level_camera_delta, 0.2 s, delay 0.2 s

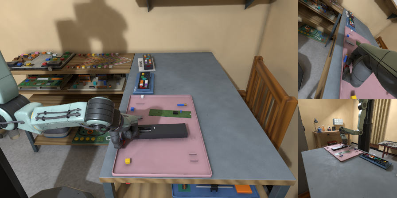R -112 543 577, 1 100 2, 37 -2 93, 1, tips 22 40 129, 25 69 131, 8 53 86, -13 48 76. Camera 1359, -2 52 85, 100 3 0

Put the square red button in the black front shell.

R504464525500499500499t501503499i500498499m500500498r500500498
